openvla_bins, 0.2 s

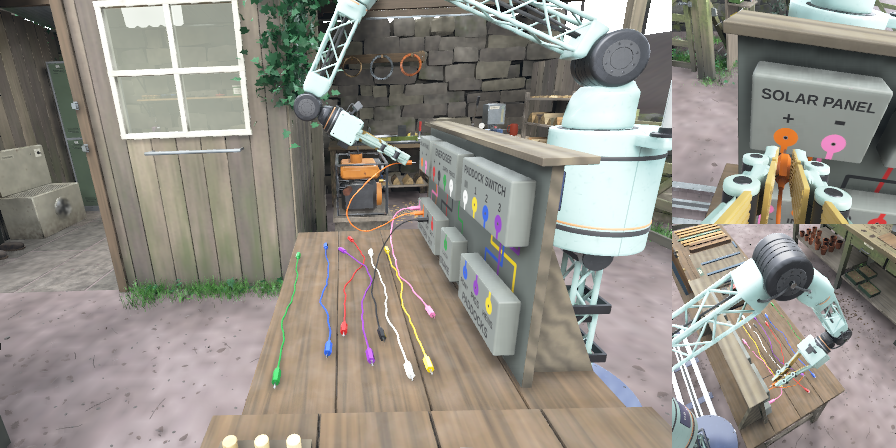R 212 -218 1249, 88 45 13, -2 32 -95, 13. Camera 494, -4 -95 -32

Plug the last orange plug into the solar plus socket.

131 128 128 128 128 128 0
